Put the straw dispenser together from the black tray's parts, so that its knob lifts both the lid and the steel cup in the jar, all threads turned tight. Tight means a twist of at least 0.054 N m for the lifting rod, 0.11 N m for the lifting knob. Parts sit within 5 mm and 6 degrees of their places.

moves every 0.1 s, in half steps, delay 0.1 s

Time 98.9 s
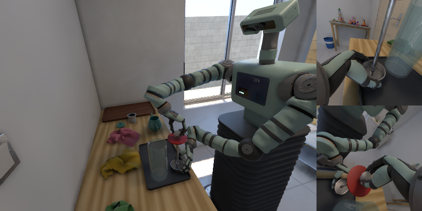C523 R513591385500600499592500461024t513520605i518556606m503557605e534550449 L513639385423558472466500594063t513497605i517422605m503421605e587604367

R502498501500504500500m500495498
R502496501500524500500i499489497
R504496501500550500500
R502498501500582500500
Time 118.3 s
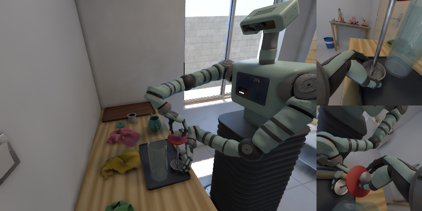C523 R513591385500600500592500462038t513514605i518564605m503564605e534550448 L513639385423558472466500594063t513497605i517422605m503421605e587604367

Rt500506500i500496500m500495500
Rt500505500i500496500m500495500
Rt500505500i500496500m500495500
Rt499500500i500496500m500495500
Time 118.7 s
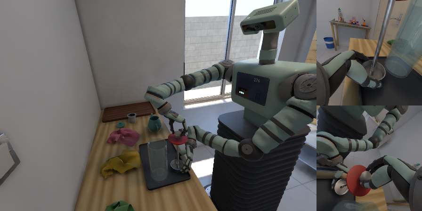C523 R513591385500600500592500462027t513520605i518560605m503558605e534550448 L513639385423558472466500594063t513497605i517422605m503421605e587604367

Ri500496501m500501500
Rt500506499i500499500m500499499
Rt501514497i499497499m500497499
Rt502518495i499494497m500495498
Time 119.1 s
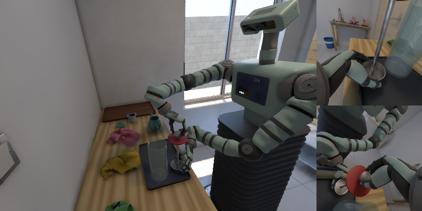C523 R513591385500600500592500462024t513520605i518557606m503557605e534550448 L513639385423558472466500594063t513497605i517422605m503421605e587604367

R502498501498514501500t501513497i499494498
R502498501498536501500i500493498m501494498
R502496501500566500500
R502496501500596500500i500492498
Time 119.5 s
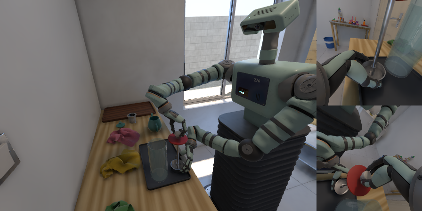C523 R513591385499600500583500445022t513522605i518557605m503557605e532552454 L513639385423558472466500594063t513497605i517422605m503421605e587604367

R502498501500612500500t501514496i499492498m500493498
R504498501498616499500t501516495i499491498
R504496499498618499500t501517495m500493498
R503496497498618499500i500490498
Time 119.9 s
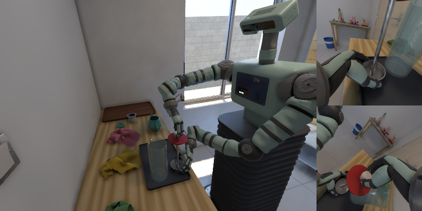C523 R513591385499600501526501403022t513522605i518557605m503557605e528555474 L513639385423558472466500594063t513497605i517422605m503421605e588604367

R503498495498616501500
R503496495498616501500
R501496498498618499500
R499498498498618499500
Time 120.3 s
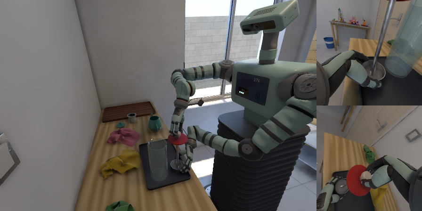C523 R513591384500600500433500426022t513522605i519556605m503557605e527546477 L513639385423558472466500594063t513497605i517422605m503421605e587604367

R499498498500618500500
R500498500502618501500
R502496499502604501500
R502496501502580499500
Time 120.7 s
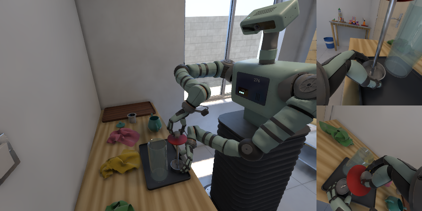C523 R513591384500600498400500504022t513522605i519556605m503557605e529537460 L513639385423558472466500594063t513497605i517422605m503421605e587604367

R502496501502552499500
R502496501502524499500
Rt502514496i499492497
Rt502512497i499494498m501494498
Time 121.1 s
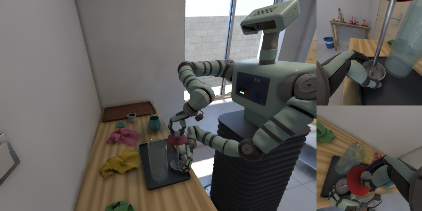C523 R512591384500600499407500536022t513522605i519556605m503557605e533532449 L513639385423558472466500594063t513497605i517422605m503421605e587604367

hold
Rt501506498i499497499m500497499
Rt499500500i500499500m499500500
Rt499499500i500501500m500501500
Rt500499500i501502500m500502500
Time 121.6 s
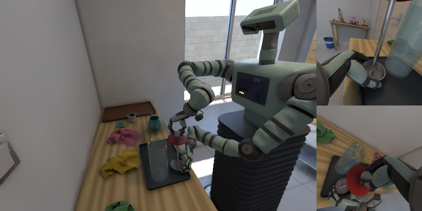C523 R512591384500600499406500535025t513520605i518557605m503557605e533532449 L513639385423558472466500594063t513497605i517422605m503421605e587604367

Rt500499500i500502500m500503500
Rt500498500i500503500m500503500
Rt500494500i500506500m500506500
Ri500505500
hold
Ri499501500
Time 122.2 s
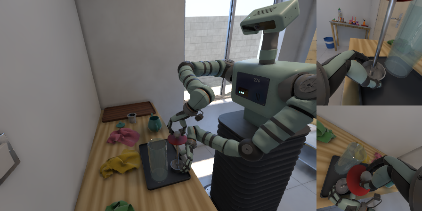C523 R512591384500600499406500535033t513517605i518562605m503563606e533532449 L513639385423558472466500594063t513497605i517422605m503421605e587604367

hold
Rm501500500
R502496501501486502500
R502496501501462502500
R502498501500434500500
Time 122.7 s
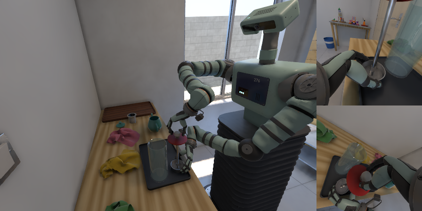C523 R512591384500600500406500534038t513514605i518564605m503565606e533532450 L513639385423558472466500594063t513497605i517422605m503421605e587604367

R503498503500406500500
R503498503500390500500
R505496503500384500500
R504496501500382500500
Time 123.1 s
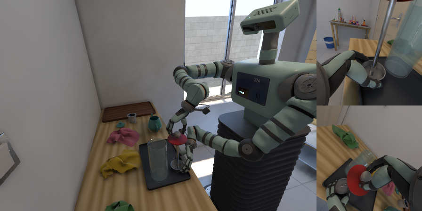C523 R513591384500600500403500478038t513514605i518564605m504565606e528541466 L513639385423558472466500594063t513497605i517422605m503421605e587604367

R504498501498382501500
R502498501498382501500
R501496502500384500500
R502496499499384498500
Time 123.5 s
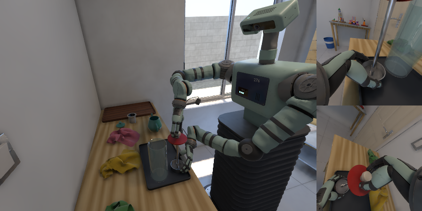C523 R513591385499600501466501406038t513514605i518564605m504565606e527550479 L513639385423558472466500594063t513497605i517422605m503421605e587604367

R504498499499382498500
R504496499498382501500
R504496499498382501500
R504496501500394500500
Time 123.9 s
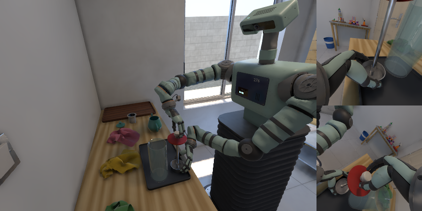C523 R513591385500600501541501409038t513514605i518564605m504565606e529554469 L513639385423558472466500594063t513497605i517422605m503421605e587604367

R504496501501418502500
R504496501501450502500
R505496503502478501500
R503498503
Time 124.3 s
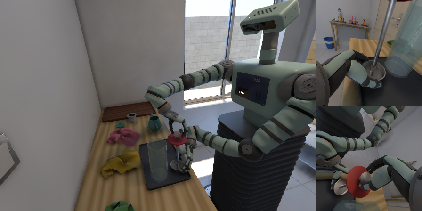C523 R513591385501600499591499459038t513514605i518564605m504565606e533550450 L513639385423558472466500594063t513497605i517422605m503421605e587604367

hold
hold
Rt500506500i500495500m500495500
hold
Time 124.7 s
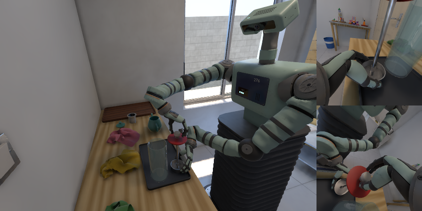C523 R513591385500600500592500462038t513514605i518564605m504565606e534550449 L513639385423558472466500594063t513497605i517422605m503421605e587604367

Ri500495500m500494500
Rt500505500i500495500m500494500
Rt500505500i500495500m500494500
Rt500501500i500495500m500494500
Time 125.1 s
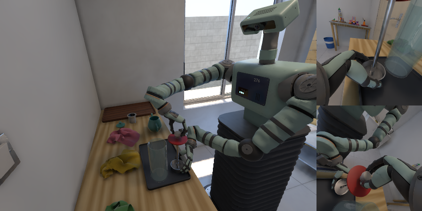C523 R513591385500600500592500462026t513519605i518558605m504558606e534550449 L513639385423558472466500594063t513497605i517422605m503421605e587604367

Rt500504499i500499500m500498499
Rt500511497i500496498m500497498
Rt501518495i500493498m500496498
Rt501518495i500491497m500494498
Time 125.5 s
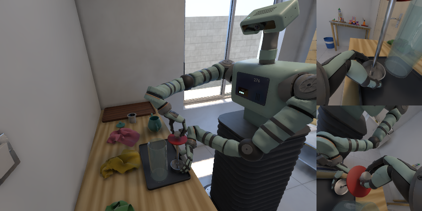C523 R513591385500600500592500462024t513520605i518556605m504556606e534550449 L513639385423558472466500594063t513497605i517422605m503421605e587604367

R502496501500514500500i499490497
R502496501500536500500m500493497
R502496501501566502500t501514497i499492498m500494498
R502496501498596501500t501512497i500493498
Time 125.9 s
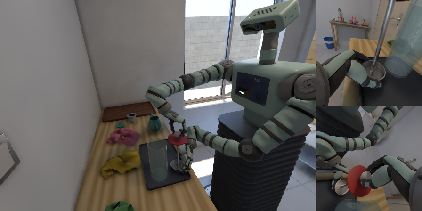C523 R513591385500600500589500454022t513522604i518556605m503557606e532551453 L513639385423558472466500594063t513497605i517422605m503421605e587604367

R502496501498612501500t501514496i500492498
R502496501498616501500t501516496i500491498
R504496499498616499500t501517495m500493498
R505496496498616499500
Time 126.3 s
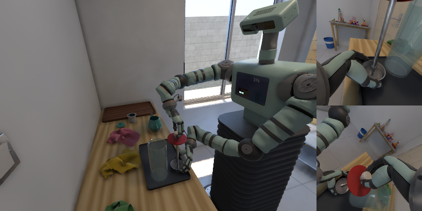C523 R513591385499600501525501403022t513521605i518556605m503556605e528553475 L513639385423558472466500594063t513497605i517422605m503421605e587604367

R503496495498618501500
R503496495498618499500
R501496498498616499500
R499496498500618500500
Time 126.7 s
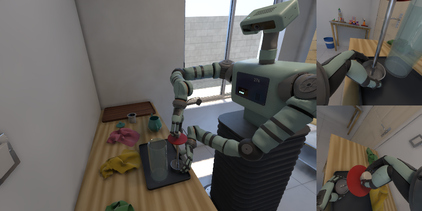C523 R513591384500600500441500419022t512522604i518556605m503556606e527544477 L513639385423558472466500594063t513497605i517422605m503421605e587604367

R499496498500618500500
R500498500502618499500
R502496501502606501500
R502496501502582501500
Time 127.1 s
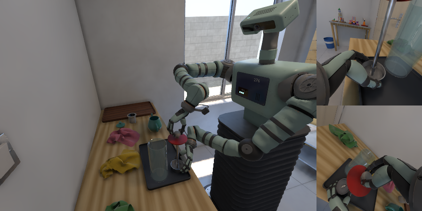C523 R512592384501600498400501494022t512522604i518556605m503556606e529535460 L513639385423558472466500594063t513497605i517422605m503421605e587604367

R502496501502552501500
R502496501502522499500
Rt502512497i499494498m501495498
hold
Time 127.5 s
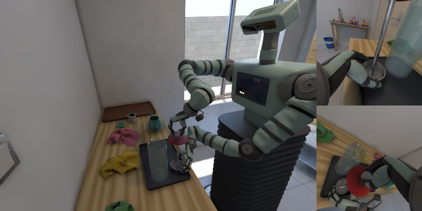C523 R512591384500600499406500535022t512522604i518556605m503556606e534530449 L513639385423558472466500594063t513497605i517422605m503421605e587604367

hold
Rt501506499i500496499m500497499
Rt499500500i501500500m499500500
Rt499499500i500501500m500501500
Rt500499500i500502500m500502500
Rt500498500i500502500m500502500
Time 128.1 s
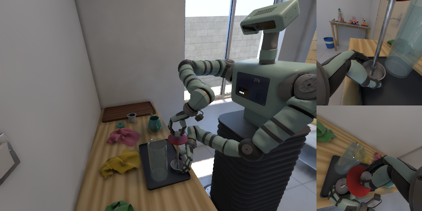C523 R512591384500600500406500535025t512519605i518557605m503558606e534530449 L513639385423558472466500594063t513497605i517422605m503421605e587604367

Rt500498500i500503500m500503500
Rt500494500i500506500m500507500
Rt500495500m500506500
hold
hold
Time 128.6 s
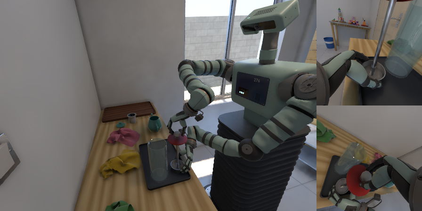C523 R512591384500600500406500535036t512515605i518563605m503564606e534530449 L513639385423558472466500594063t513497605i517422605m503421605e587604367

hold
Rm501499499
R502496501500488500500
R502496501500464500500
R504498501500434500500
